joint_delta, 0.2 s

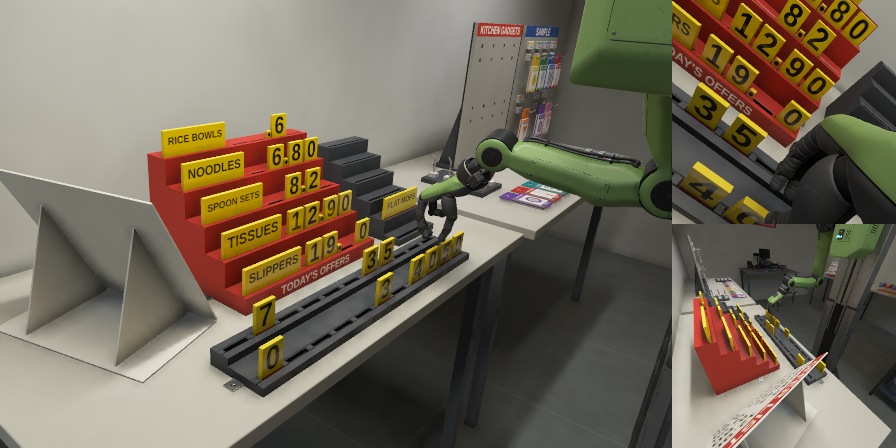R joints -18 10 116 -62 9, 378 -216 103, -2 -7 -100, 100 -7 -2, 18, tips 15 30 124, 24 64 126, 7 64 126, -10 40 66. Torso joints 859. Base. Camera -17 798 526, 50 -79 -36, -83 -55 7

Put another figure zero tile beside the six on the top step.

R500497476522506500t500500500i500500500r500500499 B500500500
